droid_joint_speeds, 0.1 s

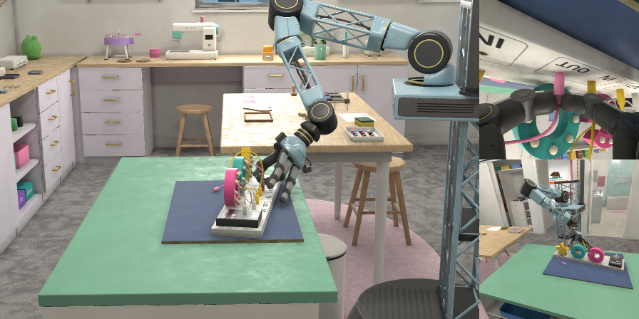R joints 9 73 52 133 18 -65 -149, 560 396 859, 63 44 -64, -58 81 0, 0, tips 0 -14 157, 30 109 169, 0 10 159, -30 107 170. Torso joints 575. Camera 237 2385 1445, 18 -95 -25, -98 -19 -1

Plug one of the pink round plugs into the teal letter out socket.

[0.06, 0.07, 0.04, 0.09, -0.03, -0.11, -0.05, 0.88, 0.000, -0.018, 0.002, 0.000, 0.014, -0.018, 0.000, 0.026, 0.001, 0.000, 0.032, -0.035, 0.005]
